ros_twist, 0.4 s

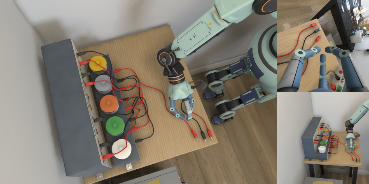R 452 196 86, -12 76 -64, 81 45 38, 15, tips 0 -16 146, 13 8 147, -13 8 147. Camera 668 385 1026, -6 -33 -94, -97 22 -2

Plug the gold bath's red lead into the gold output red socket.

twist: {linear: {x: -0.031, y: 0.045, z: -0.079}, angular: {x: 0.00, y: -0.01, z: 0.23}}
gripper: {position: 0.016}
thumb: {thumb_x: 0.000, thumb_y: 0.000, thumb_z: 0.000}
index: {index_x: 0.000, index_y: 0.000, index_z: 0.000}
middle: {middle_x: 0.000, middle_y: 0.000, middle_z: 0.000}
